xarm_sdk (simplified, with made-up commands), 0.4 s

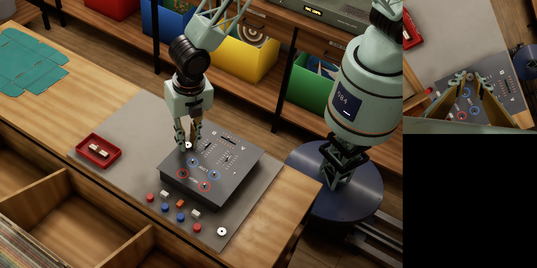R 813 -21 99, 0 0 -100, -99 12 0, 24. Base. Camera 1253 761 1154, -35 -56 -75, -87 49 4
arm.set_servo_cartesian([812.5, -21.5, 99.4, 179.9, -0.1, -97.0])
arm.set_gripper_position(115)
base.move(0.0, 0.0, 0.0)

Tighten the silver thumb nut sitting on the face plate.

arm.set_servo_cartesian([812.4, -21.9, 99.3, 179.9, 0.0, -134.9])
arm.set_gripper_position(0)
